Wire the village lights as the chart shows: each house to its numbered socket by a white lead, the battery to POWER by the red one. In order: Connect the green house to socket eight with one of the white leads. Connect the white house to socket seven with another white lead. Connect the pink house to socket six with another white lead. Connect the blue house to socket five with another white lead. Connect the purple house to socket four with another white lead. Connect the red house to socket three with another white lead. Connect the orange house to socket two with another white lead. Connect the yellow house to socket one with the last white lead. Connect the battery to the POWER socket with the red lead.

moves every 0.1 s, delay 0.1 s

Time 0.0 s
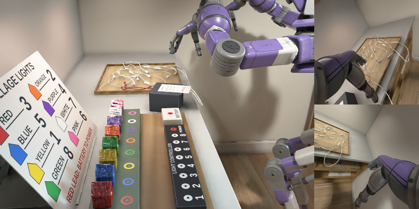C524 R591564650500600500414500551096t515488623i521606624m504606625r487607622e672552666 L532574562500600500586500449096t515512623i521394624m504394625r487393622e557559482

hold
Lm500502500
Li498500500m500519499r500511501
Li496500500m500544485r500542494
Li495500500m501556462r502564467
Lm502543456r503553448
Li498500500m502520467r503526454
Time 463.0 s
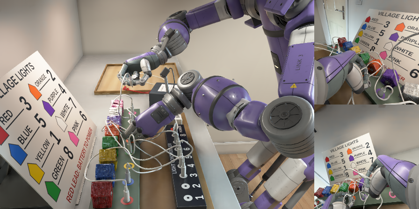C524 R481574458484558420402499520000t518536605i519555608m507545563r490543556e524545565 L481600429441573534549498587000t517465606i519444609m506455563r490457556e564565373

hold
L501508501
hold
hold
hold
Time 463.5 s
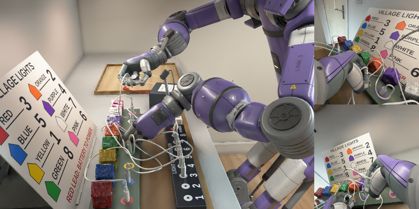C524 R481574457484558420402500520000t518536605i519555608m507545563r490543556e524545565 L481601429441573534549498587000t517465606i519444609m506455563r490457556e564565374

hold
L500502500
L500501500t503485492i503515489m500500503r500501502
L500500500t501497498i500501496m500501506r500502506
L501499500t501506501i499491498m500501510r500501507
L507492496t501508500i499489499m500501508r500500507e503492493
L514481492t500509501i498489500r500501505e506486487
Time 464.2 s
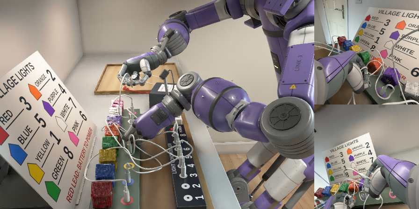C524 R481574458484558420402500520000t518536605i519555608m507545563r490543556e524545565 L481601429442574534549498587003t517467606i518440607m506457570r490459562e565564373

L518464489500500501500t500505500m500500502e507479482
L518450490501500501500t500501500m500500502r500501502e505477482
L506442498502501504500i500500501m500500501e495480489
L493441508504502506500i500502500e485487498
L486446517509502506500e479493506
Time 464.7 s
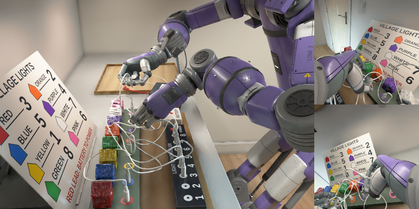C524 R481574457484558420402500520000t518536605i519555608m507545563r490543556e524545565 L487578426439570536549498587014t517473606i517431608m506457574r490460566e564555366

L488451523515502503500e477496509
L497465526522502496500e483499508
L507480526527501490500e491502506
L512491526529501487500e496505505
L510498529528501487500e496510508
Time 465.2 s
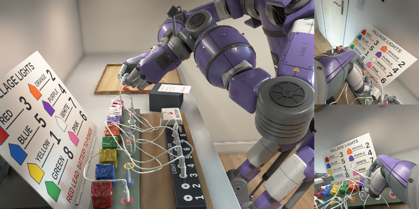C524 R481574458484558420402499520000t518536605i519555608m507545563r490543556e524545565 L485560438441558557550471582013t517473606i517433607m506457574r490460566e557554370

L498508532519501491500e489516518
L486514532509501496500e483518525
L487513521e487512519
L495505508e495504507
hold
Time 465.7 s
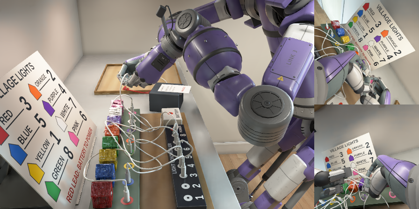C524 R481574458484558420402500520000t518536605i519555608m507545563r490543556e524545565 L484563453449547572546443569013t517473606i517433607m506457574r490460566e551561378

hold
hold
hold
L495511507500499501500
L491521513501498501500
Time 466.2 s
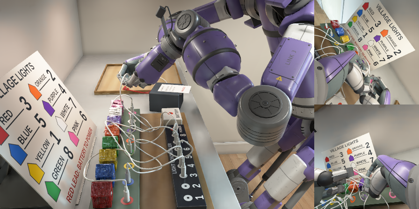C524 R481574457484558420402499520000t518536605i519555608m507545563r490543556e524545565 L483563453449547572546444569013t517473606i517433607m506457574r490460566e551561378

L491521513501498501500
L494514509
L497506504
hold
L500500500
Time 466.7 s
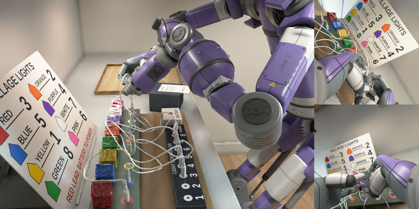C524 R481574457484558420402499520000t518536605i519555608m507545563r490543556e524545565 L480571458447545571545444569013t517473606i517433607m506457574r490460566e551566383

hold
Lt500498500i500502500
Lt500496500i501505500
hold
Lt500497500i501505500
Lt500498500i500505500
Lt500498500i500505500
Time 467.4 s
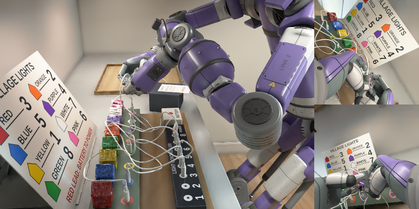C524 R481574457484558420402500520000t518536605i519555608m507545563r490543556e524545565 L480571458447545571545444569005t518469606i518439608m506457574r490460566e551566383

Lt500498500i500505500
Li501505500
Lt500502500i501505500
Lt500501500i500501500
Lt501492497i501506496m500500499r500500498
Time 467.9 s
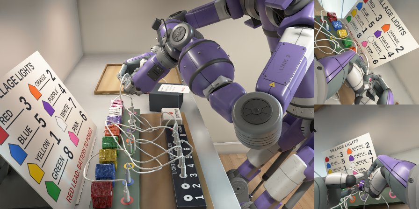C524 R481574458484558420402500520000t518536605i519555608m507545563r490543556e524545565 L480571458447545571545444569003t517469606i519445608m506457574r490460566e551566383

Lt502483492i503513491m500500497r500500497
Lt503478487i504518486
Lt502480488m500500497r500500497
Lt503479487i505520485m500500497r500500497
Lm500500497
Lm500500497r500500497
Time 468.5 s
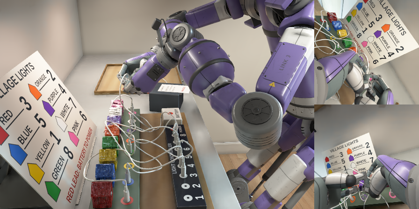C524 R481574458484558420402500520000t518536606i519555608m507545563r490543556e524545565 L480571458447546571545444569000t518466606i519444608m506457570r490460561e551566383

Rt501516491i503484489
Rt500506497i501494497 Lm500500497r500499497
Rt500499500i499500500
Rt500499500i499501500
Rt500498500i500501500 Lt502480487m500499498r500499498
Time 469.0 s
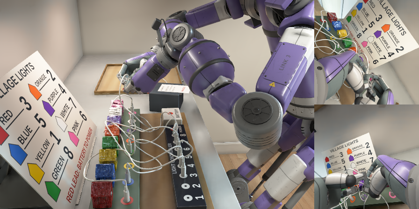C524 R481574458484558420402500520001t518535606i518556609m507545563r490543556e524545565 L480571458447546571545444569000t518465606i519444608m507457566r490459558e551566383

Rt500498500i500502499
Rt500494501i499507499m500499502r500499502
Rt499488500i499514498m500499505r500499505 Lm500499498r499499499
Rt498484500i498517499m500499506r500497506
Rt497484505i498517502m499500506r500498506
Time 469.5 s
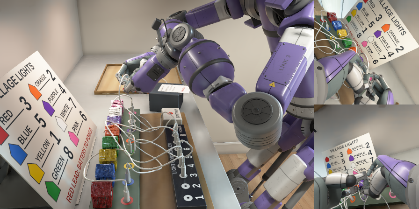C524 R481574457484558420402500520010t518529606i518563608m507545565r490542557e524545565 L480571458447545572545444569000t518465606i519444608m507455564r490458556e551566383

Rt498488507i498512505m499500506r500499505
Rt499494504m500499505r500500504
Rm500499504
hold
Rr500500501
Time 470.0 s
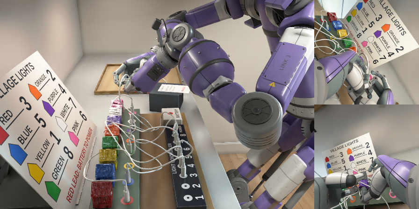C524 R481574457484558420402500520035t516512611i515581612m506543574r490540565e524545565 L480571458447545571545444569001t518465607i519444608m507455562r489457556e551566383

R500499500
L500499497500501500500
R500498503 L499497481498503500500
R501497506 L500496464497508499500e520476465
R502495509 L507498457493517497500
R502494511 L515500458490526496500
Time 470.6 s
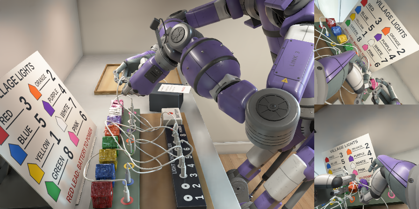C524 R481573459484558420402500520035t516512611i515581612m506543574r490540566e525545566 L480570449453548574550446567001t518465606i519444608m507455562r489457556e555562376

R502493513 L521498458489532495500
R502492514 L525495454491533495500t502480489i505521485
R503492514501503499500 L527493450494531497500
R502492514502505499500 L528494444497528499500
R501495511503507498500 L523499441500522502500
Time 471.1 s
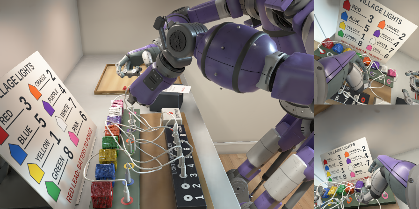C524 R482569466482559421402500522035t516512611i515581612m506543574r490540566e528542572 L494569425498562578576450541000t517464606i519445608m507455562r489457556e574539356

R500497508504508498500e495494496 L517504437501515505500
R500498504504508498500e493495492 L510507435501506509500
R499498503504508499500e492497491 L507507435499499513500
R499499504504509499500 L512508437495493516500e528452505
R500499504504509498500 L523510443491488518500e536462508
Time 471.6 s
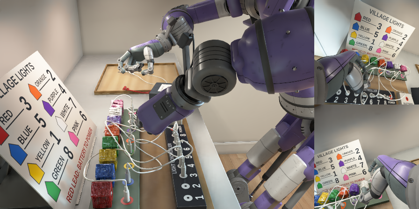C524 R482568470472565429407501537035t516512611i515581612m506543574r490540566e525540569 L502572390497564577588466532000t516464606i519446608m507455562r489457556e595507352

R500497503503508498500 L538511458488485517500
R500498502503507499500 L551515473486484515500
R500499503503507499500 L547526487487486511500
R500498503503506499500 L534538495490488509500
R499499502503506499500 L507539503494492506500
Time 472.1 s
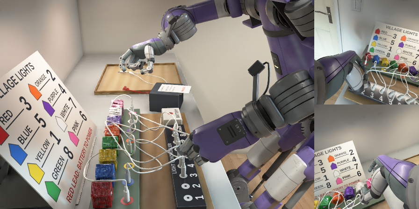C524 R482567472466568436412501548035t516512611i515581612m506543574r490540566e522540566 L520581376465574558583495556000t516464606i519446609m507455562r489457556e614499357

R499500501502505499500 L480530510
L476519510
R499500501501501500500 L487509506
hold
hold
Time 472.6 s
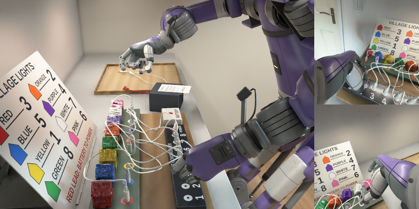C524 R481567473463571440415500553035t516512611i515581612m506543574r490540566e521540563 L514591379460574554580500560000t516464606i519446609m507455562r489457555e607508354

hold
hold
L500501500504500502500
L500502500508500504500
L500502500509500504500
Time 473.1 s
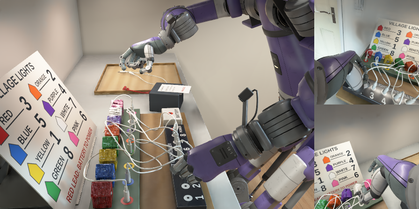C524 R481567473463571440415500553035t516512611i515581612m506543574r490540566e521540563 L514592379458570558580499560000t515464606i519446609m507455562r489457555e609511354

L501503500507500503500
L501501500507500503500e517523504
L501502501507500503500
L500504499506499503500e508516502
Re500501500 L499505500507500503500e487495496
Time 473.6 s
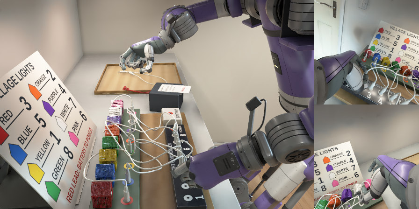C524 R481567473463571440415500553035t516512611i515581612m506543574r490540566e521539563 L514593380454560565580496560000t515464606i519446609m507455562r489457555e617522356

L500504501508501503500t505480489i505520483e479487494
L500502502506501502500e486492496
L500500501
hold
R500501500
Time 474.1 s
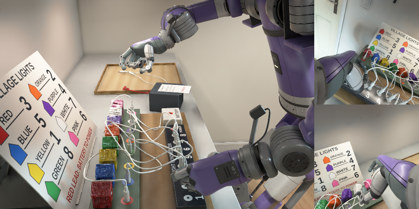C524 R481567473463571440415500553035t516512611i515581612m506543574r490540566e521540563 L514593380453554570581494559000t516464606i519446608m507455562r489457555e611519354

hold
hold
L500502500501500501500
L500505500
L500506500501500501500
L500505499
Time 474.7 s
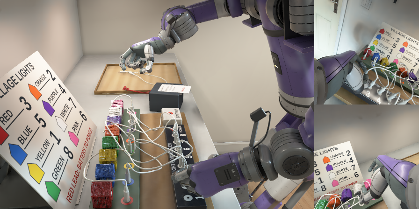C524 R481567473463571440415500553035t516512611i515581612m506543574r490540566e521540563 L514595380452553570581494559000t516464606i519446608m507455562r489457555e610519354

L500505499
L500504500
hold
hold
hold
L500502500
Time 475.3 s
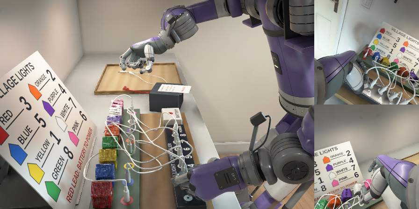C524 R481567473463571440415500553035t516512611i515581612m506543574r490540566e521540563 L514596380452552570581495559000t516464606i519446608m507455562r489457555e608519353

L500503500t506480489i505520484
L500503499497500498500e499498500
L500503499494500495500e501496501
L500503499493499494500
L501502501493500494500
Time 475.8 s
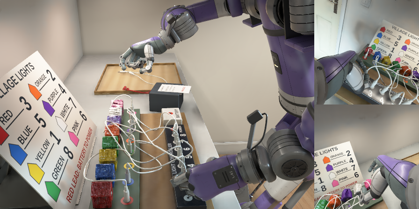C524 R481567473463571440415500553035t516512611i515581612m506543574r490540566e521539563 L513597380454557568580495560000t518465605i519446608m507455562r489457555e608519353

L502501501493501495500
L502501501494501496500
L502501500497500497500
hold
hold
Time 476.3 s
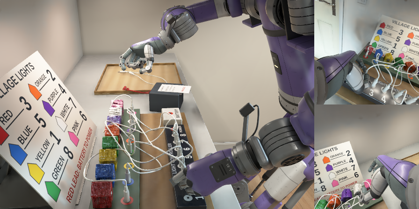C524 R481567473463571440415500553035t516512611i515581612m506543574r490540566e521539563 L514597380458566562580495560000t518465606i519446608m507455562r489457555e608517353

hold
L502503499500500503500t503480490i505520483
L503505499500500506500
L503505500500500505500
L503507500e493499499
